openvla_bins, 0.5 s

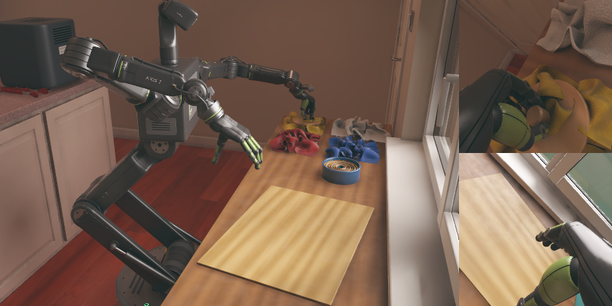R 18 22 1236, 1 92 38, 99 4 -12, 96, tips 15 -12 123, 21 106 124, 4 106 125, -13 107 122, -28 104 102. L 376 -177 2192, 1 93 38, -78 24 -58, 21, tips 15 -29 124, 21 -64 126, 4 -65 125, -12 -59 122, -28 -61 110. Base. Camera 728, -1 -92 -38

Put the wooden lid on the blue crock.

128 128 128 128 128 128 255 128 128 128 128 128 128 128 128 128 128 128 128 128 128 128 132 101 55 128 147 136 15 128 128 128 128 129 128 129 129 128 128 128 128 128 128 128 128 128 128
